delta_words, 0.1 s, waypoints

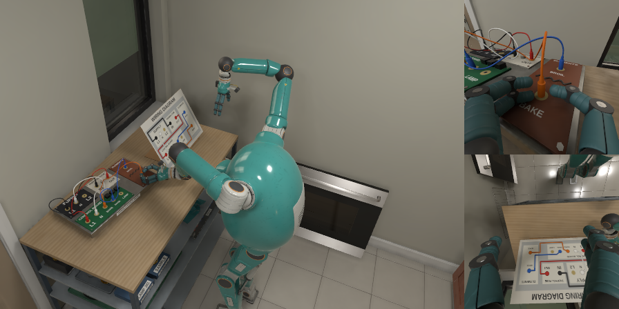R 22 1056 1647, 0 100 0, -38 0 -93, 126, tips 0 -75 146, 12 74 147, -12 74 147. L -377 1330 1393, -99 15 6, 6 2 100, 22, tips 0 20 130, 12 -20 131, -12 -18 130. Base. Camera 1386, 4 64 76, 100 -7 0

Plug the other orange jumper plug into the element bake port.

R right 0 tipaway 0 L right 20 tipaway 0 open 1t500500500i500500500m500499501 B500500500
